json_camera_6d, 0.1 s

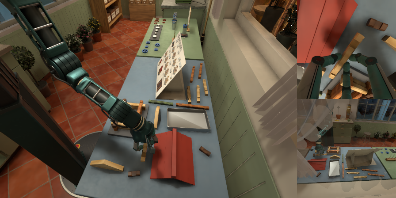R -22 202 657, 2 68 74, -99 -7 9, 19, tips 0 -24 153, 14 8 151, -12 7 152. Base. Camera 666, -3 -70 -71
{"arm": {"position": [-0.022, 0.202, 0.657], "rotation": [-0.112, 0.734, -0.670, -0.994, -0.072, 0.087], "gripper": 0.019, "thumb": [0.000, -0.024, 0.153], "index": [0.014, 0.008, 0.151], "middle": [-0.012, 0.007, 0.152]}, "base": [0.000, 0.000, 0.000]}

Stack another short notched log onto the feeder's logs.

{"arm": {"position": [-0.028, 0.151, 0.665], "rotation": [0.139, 0.792, -0.594, -0.989, 0.083, -0.120], "gripper": 0.004, "thumb": [0.000, -0.018, 0.151], "index": [0.012, 0.006, 0.150], "middle": [-0.009, 0.004, 0.150]}, "base": [0.000, 0.000, 0.000]}
